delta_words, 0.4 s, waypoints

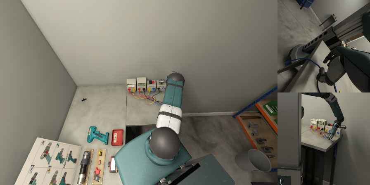R 245 926 552, -23 97 -4, -4 -5 -100, 10, tips 18 29 106, 17 65 108, 6 43 74. Base. Camera 950, 0 80 60, 100 0 0

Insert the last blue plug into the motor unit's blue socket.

R right 13 down 22 away 3 cw 1 open 1t500500500i500500500m500501499 B500500500
